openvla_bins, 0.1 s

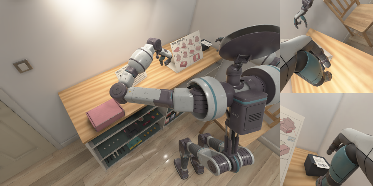R 807 -498 1530, -31 6 95, -14 -99 2, 53, tips 22 5 153, 21 103 155, 8 55 93. L 210 -257 1275, -4 49 87, -97 20 -16, 12, tips 21 -42 153, 30 -74 155, 6 -74 154. Base. Camera 1839, -1 -66 -75

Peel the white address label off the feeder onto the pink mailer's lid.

131 124 135 127 125 126 88 128 131 128 128 125 128 128 128 128 128 128 128 128 128 128 27 128 128 128 128 128 128 128 128 128 128 128 128
